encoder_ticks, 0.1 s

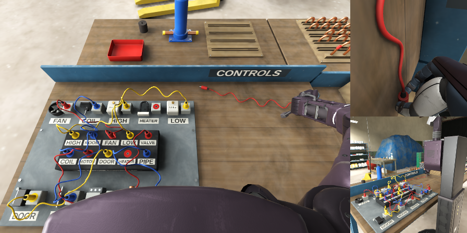R joints 61 55 -114 52 9 -41 65, 491 -602 11, -12 -79 -60, 99 -15 0, 5, tips 13 25 104, 13 50 105, 5 37 61, -9 33 55, -18 33 49. Torso joints 730. Base. Head 0 62. Camera 115 -4 612, 47 0 -88, 0 -100 0
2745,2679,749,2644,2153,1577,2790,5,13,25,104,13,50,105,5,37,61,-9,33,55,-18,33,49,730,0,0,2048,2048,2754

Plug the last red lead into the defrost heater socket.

2747,2682,749,2649,2153,1575,2789,0,14,38,100,15,40,102,5,37,58,-9,33,53,-17,33,48,730,0,0,2048,2049,2753
